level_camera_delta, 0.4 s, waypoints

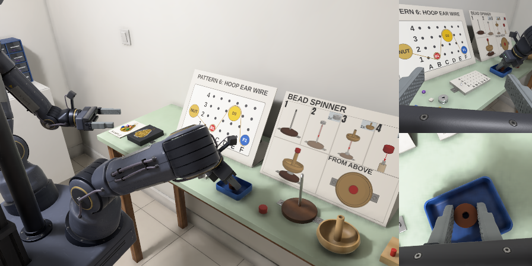R 69 667 907, 49 84 24, 44 0 -90, 31. L -343 494 1103, 100 7 1, 1 -2 -100, 110. Camera 696, -3 46 89, 100 7 0

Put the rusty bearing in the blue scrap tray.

R501509501500500500515 L500500500500500500500
